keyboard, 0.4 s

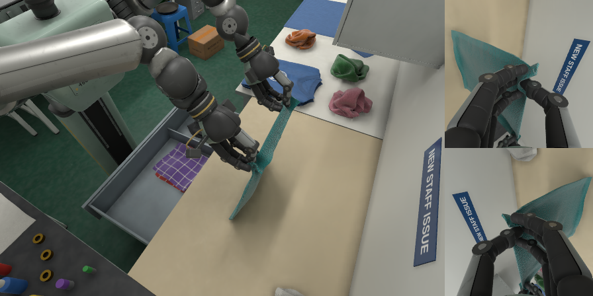R 42 447 291, 60 75 -30, -63 66 40, 0, tips 0 -3 142, 23 -3 142, 0 14 147, -23 1 143. L 140 450 471, 56 75 -36, 67 -66 -34, 2, tips 0 10 145, 23 4 144, 0 -9 148, -23 1 144. Base. Camera 1592, -4 81 59, 100 4 0

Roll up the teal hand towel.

R> d28 r19 s19 k2 l4 index 0 -1 0 middle 0 -1 0 ring 0 -1 0 L> d28 r19 s18 k2 l4 x2
